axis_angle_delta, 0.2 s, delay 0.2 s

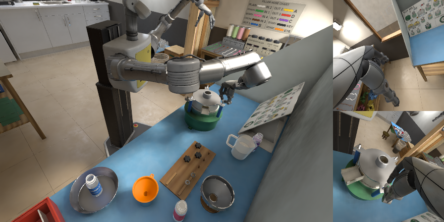R 622 -93 987, 0 0 -100, -58 82 0, 5, tips 17 36 123, 18 66 124, 7 48 68, -11 47 60. L 386 555 1196, 0 0 -100, -100 0 0, 104, tips 9 10 133, 25 -112 135, 7 -113 135, -11 -113 131. Base. Camera 502 -834 1464, -19 74 -65, 95 30 7

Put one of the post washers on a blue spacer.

right position: 0.0 0.0 -0.4; gripper: 0.0; thumb: 0.1 0.6 -0.2; index: 0.1 -0.7 -0.3; middle: 0.0 0.0 0.0; ring: 0.0 0.0 0.0
left position: 0.0 0.0 0.0
base: 0.0 0.0 0.0
